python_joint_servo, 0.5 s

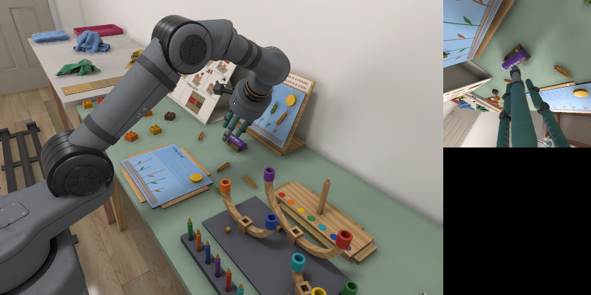R joints -19 20 44 74 13 79 -37, 657 201 805, 1 53 -85, -3 -85 -53, 42. Torso joints 572. Base. Camera 179 -456 1276, 47 69 -55, 83 -56 1
arm.servo_j([-0.338, 0.356, 0.761, 1.293, 0.223, 1.380, -0.653])
arm.gripper.move(0.042)
torso.move(0.572)
base.move(0.000, 0.000, 0.000)

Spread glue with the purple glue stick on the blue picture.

arm.servo_j([-0.284, 0.258, 0.897, 1.043, 0.171, 1.477, -0.614])
